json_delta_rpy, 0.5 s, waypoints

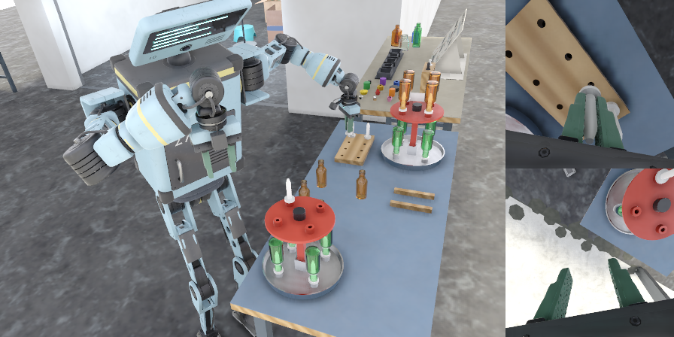R 455 -125 453, 1 0 -100, 26 97 0, 46. L 52 707 92, 1 1 -100, -94 34 0, 13. Base. Camera 1230 -495 995, -72 43 -54, 56 82 -11

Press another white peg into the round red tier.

{"right": {"position": {"x": -0.1, "y": -0.5, "z": 0.4}}, "left": {"position": {"x": 58.4, "y": -73.8, "z": 59.0}, "rotation": {"roll": 0.0, "pitch": 0.1, "yaw": -5.6}, "grip": 0.00}, "base": {"forward": 0.0, "left": -0.1, "turn_left": 0.0}}
